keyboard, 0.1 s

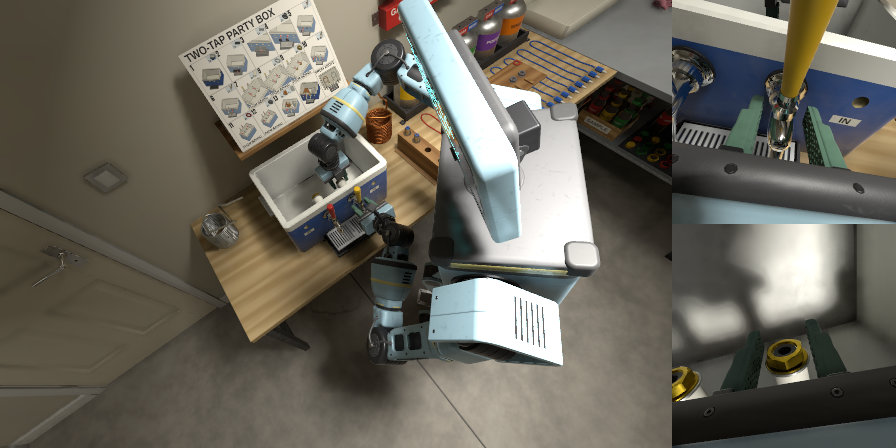R -137 929 668, 10 99 7, 83 -13 55, 43. L -62 913 551, -53 36 77, 83 2 56, 41. Base. Camera 1079, -14 87 46, 99 16 0

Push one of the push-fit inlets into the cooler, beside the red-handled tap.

R> r16 L> d8 r5 s11
